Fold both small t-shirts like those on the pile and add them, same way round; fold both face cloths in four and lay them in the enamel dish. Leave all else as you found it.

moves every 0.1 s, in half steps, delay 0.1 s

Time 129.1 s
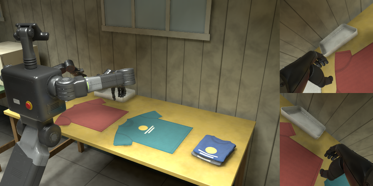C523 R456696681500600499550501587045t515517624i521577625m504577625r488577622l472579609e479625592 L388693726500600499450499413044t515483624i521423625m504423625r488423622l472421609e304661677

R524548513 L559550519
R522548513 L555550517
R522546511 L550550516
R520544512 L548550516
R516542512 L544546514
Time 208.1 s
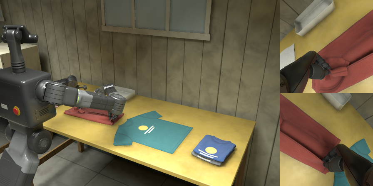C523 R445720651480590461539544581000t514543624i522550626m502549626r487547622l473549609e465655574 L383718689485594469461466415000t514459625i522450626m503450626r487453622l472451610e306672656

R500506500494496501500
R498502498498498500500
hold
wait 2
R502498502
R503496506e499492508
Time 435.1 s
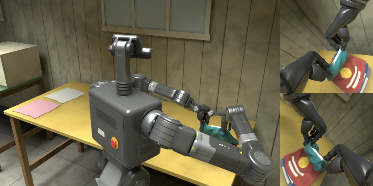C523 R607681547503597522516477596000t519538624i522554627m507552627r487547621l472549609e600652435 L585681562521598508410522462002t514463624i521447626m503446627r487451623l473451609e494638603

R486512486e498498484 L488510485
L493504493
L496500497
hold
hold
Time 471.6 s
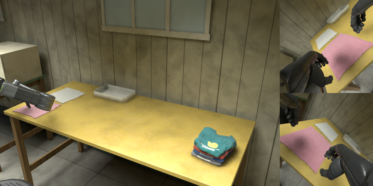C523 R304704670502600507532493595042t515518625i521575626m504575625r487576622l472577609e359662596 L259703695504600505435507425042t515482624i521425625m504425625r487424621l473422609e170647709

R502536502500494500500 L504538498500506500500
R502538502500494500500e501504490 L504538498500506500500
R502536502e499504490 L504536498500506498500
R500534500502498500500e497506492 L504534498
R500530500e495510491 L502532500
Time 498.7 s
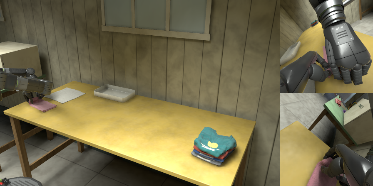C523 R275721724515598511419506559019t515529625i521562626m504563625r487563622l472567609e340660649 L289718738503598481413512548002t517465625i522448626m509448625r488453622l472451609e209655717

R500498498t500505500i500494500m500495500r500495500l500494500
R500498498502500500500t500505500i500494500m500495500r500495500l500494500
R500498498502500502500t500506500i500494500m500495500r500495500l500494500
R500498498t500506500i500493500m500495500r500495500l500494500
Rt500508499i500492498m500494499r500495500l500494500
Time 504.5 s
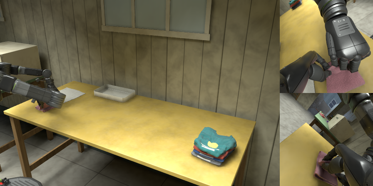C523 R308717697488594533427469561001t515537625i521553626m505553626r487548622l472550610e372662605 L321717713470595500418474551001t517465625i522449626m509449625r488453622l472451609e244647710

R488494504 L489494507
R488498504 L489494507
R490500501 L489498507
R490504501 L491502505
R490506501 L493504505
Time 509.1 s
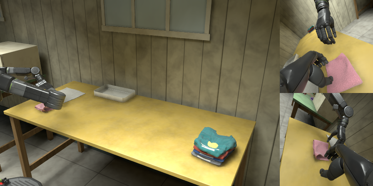C523 R325702678500599515467485593043t515518624i521575625m504575625r487576622l473578609e379654584 L313708715508599488419514556046t515484624i521423625m504422625r487422622l473420610e217654716

R517490488501520504500 L482500502499502494500
R519492488501520504500 L480502505499500494500
R519492488500520502500 L480504503499500494500
R519492488500518502500 L482506500499502494500e482502500
R518492486500518502500 L482506502499502494500
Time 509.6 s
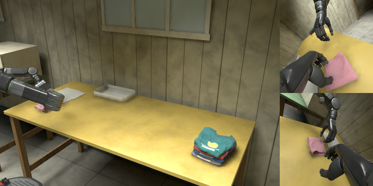C523 R330700675500599516484484597043t515518624i521575625m504575625r487576622l473578609e379653578 L309709715513598487420518557046t515484624i521423625m504422625r487422622l473420610e211656716

R518492486502520502500 L482506502499502494500
R518492486502520502500 L480508501
R517494488500520502500 L480508501499500494500
R519494488500520502500 L480508501499502494500
R517494488502518500500 L482510500499502494500
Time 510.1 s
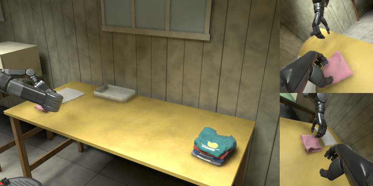C523 R335699672500599517501483599043t515518624i521575625m504575625r487576622l473578609e378652573 L304711716518597486422522558046t515484624i521423625m504422625r487422622l473420610e206658715

R511496491502512500500 L488506502
hold
hold
hold
R498498500
hold
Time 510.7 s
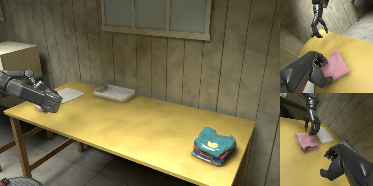C523 R338699671501598518508482598043t515518624i521575625m504575625r487576622l473578609e378652572 L303713716519597486423524559046t515484624i521423625m504422625r487422622l473420610e205659715

R496498501 L498498500
hold
R496498501
hold
R498498500
hold
L496500499t500495500i500505500m500504500r500505500l500503500
L494504501
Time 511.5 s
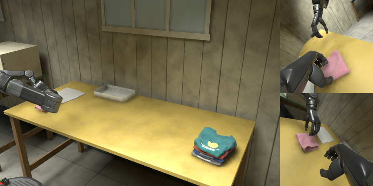C523 R337699671501598518508482598043t515518624i521575625m504575625r487576622l473578609e378652572 L303713716519597486423524559046t515483624i521423625m504422625r487422622l473420610e205659715

L492506501498498498500m500504500
L492508501t500497500i500502500m500501500l500503500
L492510501t501488498i500506499m500503500
L492514501500498500500t500499500i500501500m499500500
L492514501i500499500m500501500
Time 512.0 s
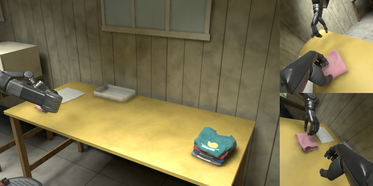C523 R337699671501598518508482598043t515518624i521575625m504575625r487576622l473578609e378652572 L301715717520597485422525558029t516473623i521431625m504428625r488427622l473425610e204661714

L494514499t499506501
L496514499500500498500
L498516498
L498516498
L500514498
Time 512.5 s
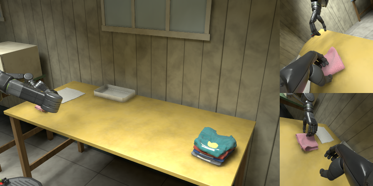C523 R337699671501598518508482598043t515518624i521575625m504575625r487576622l473578609e378652572 L300720717521597485422526557035t515478624i521428625m504428625r488427622l473425610e204663713

L500512498
L502510498
L500508498
hold
Lt500495500i500504500m500504500r500506500l500503500
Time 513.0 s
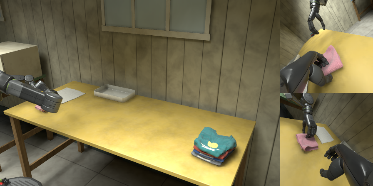C523 R337699671501598518508482598043t515518624i521575625m504575625r487576622l473578609e378652572 L301722716521597485422526557035t515478624i521429625m504428625r488427622l473425610e205664712

L500500498498500498500
L500500498498500496500t500495500i500504500m500504500r500506500l500503500
L500500498498500496500t500496500i500505500m500504500r500506500l500504500
L500498498498500496500t500496500m500504500r500506500l500505500
Lt500496500i500505500m500504500r500506499l500505499
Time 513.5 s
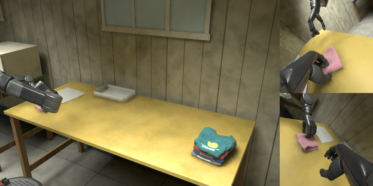C523 R337699671501598518508482598043t515518624i521575625m504575625r487576622l473578609e378652572 L301722716523596483423528556024t515472624i521433625m504433625r487435622l472430610e205665712

L500500498498500496500t500496500i500506500m500504500r500507499l500506499
L502500498t500496500i500506500m500505500r500506500l500506500
L502500498498500496500t500496500i500507500m500505500r500505500
Lt500495500i500507499m500505500r500506500l500505500
L500502498498500496500t500495500i500508499m500505500r500506499l500506500
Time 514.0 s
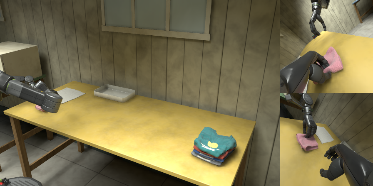C523 R337699671501598518508482598043t515518624i521575625m504575625r487576622l473578609e378652572 L302722715526595482423532556014t515468625i521439626m504439625r487443622l472439609e205666711

L502502498498500496500t500494500i500509499m500505500r500506499
L502502498498500496500t500495499i500505499m500506499r500506500l500505500
L500502498498500496500t501499499i500502498m500506499r500506500l500506500
L500502498m500506499l500506500
Li500502499m500506499l501505500
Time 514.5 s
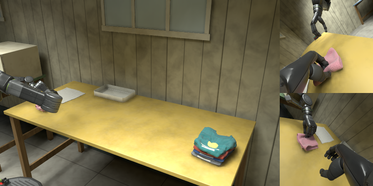C523 R337699671501598518508482598043t515518624i521575625m504575625r487576622l473578609e378652572 L303722715529593480424535555009t515467625i521442626m504444626r487450623l472448609e205668710

Li500501500m500507499
Lt501490498i500503499m500503498r501499499l501498500
Lt503474490i499512495m500507495l500498500
Lt505460480i498520491m501512493
Lt507457477i498522490m501514493
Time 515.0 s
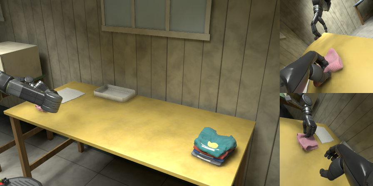C523 R337699671501598518508482598043t515518624i521575625m504575625r487576622l473578609e378652572 L303722715529593480425536555006t514465624i521443625m504445626r488450622l473449609e205668710

Lt507459477r500501500
hold
Lt506459477i498522490m501516493r500502500l500501500
hold
L500500498i497523489r500503500l500502500
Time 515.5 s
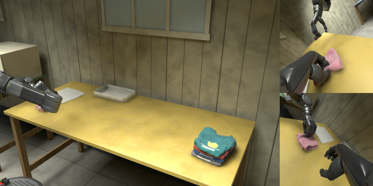C523 R337699671501598518508482598043t515518624i521575625m504575625r487576622l473578609e378652572 L303722715529593480425536555003t514463624i521444625m500446626r487450622l472449610e205668710

L500494498t507458477i499524489m505515493
L501484496t507458476
L503476496e497484508
L505470495i499525488m504515492
L505466495
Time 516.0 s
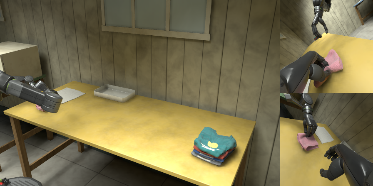C523 R337699671501598518508482598043t515518624i521575625m504575625r487576622l473578609e378652572 L303719715529594480424535555002t513463624i520444626m501447626r487452622l472451610e204665711

L505466493m502516492
L507462493t505457476
L509460493i497524488
L511458493
L511458493498498500500
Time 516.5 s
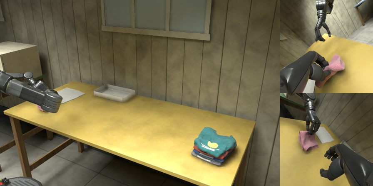C523 R337699671501598518508482598043t515518624i521575625m504575625r487576622l473578609e378652572 L306710713529594480424535555002t515463624i522444626m504446627r487453622l472451610e204662713

L515456488498496500500
L515458488500496500500e500478512
L515456488500496500500
L511458491500494500500
L507462493500492498500
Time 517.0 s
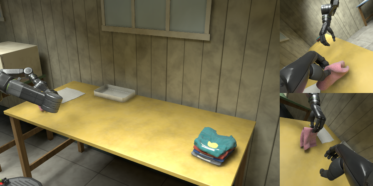C523 R337699671501598518508482598043t515518624i521575625m504575625r487576622l473578609e378652572 L310699710529594480422535552002t515463625i522444626m504446627r487453622l472451610e204657716

L503464496500492498500
L500466498500490500500
L500468500500488500500
L499472504500484500500
L499474506500482498500
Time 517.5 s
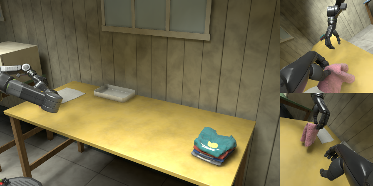C523 R337699671501598518508482598043t515518624i521575625m504575625r487576622l473578609e378652572 L311691710531593483418536545002t515463625i522445626m504446627r487453622l472451610e201653717

L499476506500480498500
L499480506500480498500
L499480508500480498500e483476506
L497482508500480498500
L497486508500480500500
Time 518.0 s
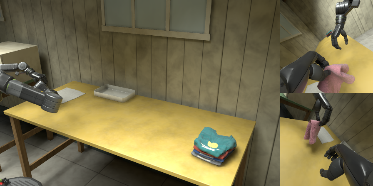C523 R337699671501598518508482598043t515518624i521575625m504575625r487576622l473578609e378652572 L311686712535593488412537530002t514462624i522445626m504446627r487453622l472451610e197648719

L497488508500482500500
L495488509500484500500
L495490507500486498500
L496494502500490498500
L498496500
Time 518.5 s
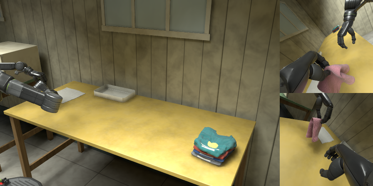C523 R337699671501598518508482598043t515518624i521575625m504575625r487576622l473578609e378652572 L311684715537593493409538517002t514462624i522445626m504446627r487453622l472451610e194645719

hold
hold
hold
hold
hold
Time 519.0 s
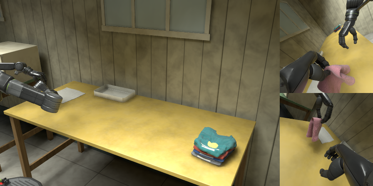C523 R337699671501598518508482598043t515518624i521575625m504575625r487576622l473578609e378652572 L311683715537593494409538516002t514462624i522445626m504446627r487453622l472451610e194645719

hold
hold
hold
hold
hold
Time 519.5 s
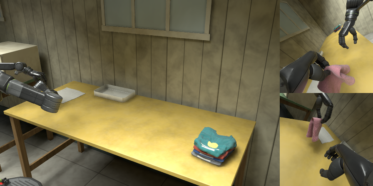C523 R337699671501598518508482598043t515518624i521575625m504575625r487576622l473578609e378652572 L311683715537593494409538516002t514462624i522445626m504446627r487453622l472451610e194645719

hold
hold
hold
hold
hold
